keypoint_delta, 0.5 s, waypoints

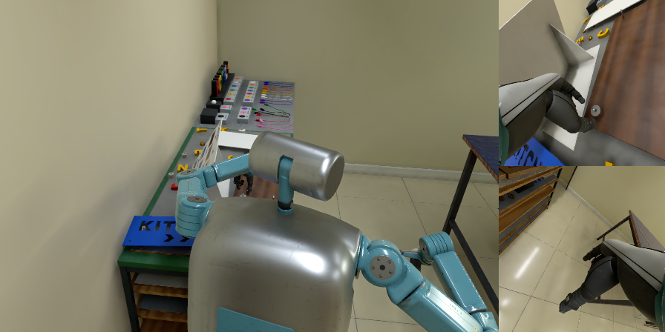R 533 917 890, -4 99 -11, 34 12 93, 67, tips 15 -9 124, 15 102 125, 6 43 74. L -5 908 1364, 0 100 0, 68 0 -73, 24, tips 16 -19 125, 15 -74 126, 7 -43 74. Base. Camera 1820, 1 50 86, 100 -2 0

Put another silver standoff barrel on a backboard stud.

R569479567510507543494495473t500525501i500475500m500500500 L512484402502501497496501504t500500500m500499499 B500500500
